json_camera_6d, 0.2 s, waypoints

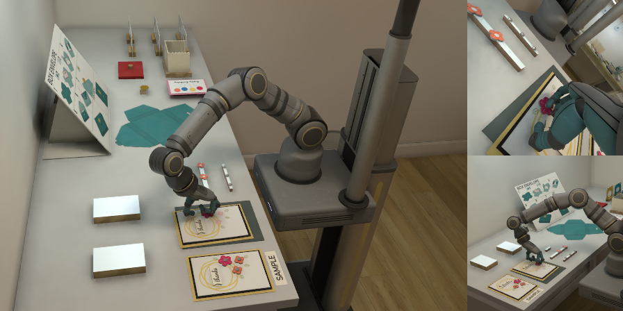R -88 157 1305, -15 82 56, 95 -3 31, 17, tips 13 19 91, 14 60 90, 5 37 62. Base. Camera 900, 7 -81 -58
{"arm": {"position": [-0.088, 0.157, 1.305], "rotation": [-0.269, -0.578, 0.771, 0.951, -0.031, 0.308], "gripper": 0.017, "thumb": [0.013, 0.019, 0.091], "index": [0.014, 0.060, 0.090], "middle": [0.005, 0.037, 0.062]}, "base": [0.000, 0.000, 0.000]}

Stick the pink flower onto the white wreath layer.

{"arm": {"position": [-0.089, 0.155, 1.305], "rotation": [-0.269, -0.580, 0.769, 0.952, -0.039, 0.303], "gripper": 0.014, "thumb": [0.014, 0.021, 0.090], "index": [0.014, 0.060, 0.091], "middle": [0.005, 0.037, 0.062]}, "base": [0.000, 0.000, 0.000]}
